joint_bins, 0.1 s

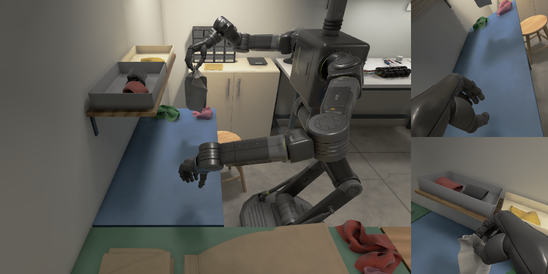R joints 78 40 -59 111 58 -70 68, 517 -62 1182, 13 45 -88, 98 9 19, 1, tips 16 43 121, 21 59 125, 4 59 124, -13 55 122, -27 58 110. L joints 69 62 -86 73 123 -52 -67, 504 364 913, 2 -4 -100, -50 86 -5, 25, tips 15 -27 124, 21 -66 126, 4 -67 125, -13 -67 122, -27 -69 109. Torso joints 369. Base. Camera 480 1033 1538, -1 -84 -55, -100 1 0

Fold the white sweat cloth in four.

131 132 133 127 136 128 123 0 128 128 128 128 128 128 128 128 128 128 128 128 128 128 128 128 128 128 128 128 128 128 66 128 128 128 128 128 128 128 128 128 128 128 128 128 128 128 128 128 128 128
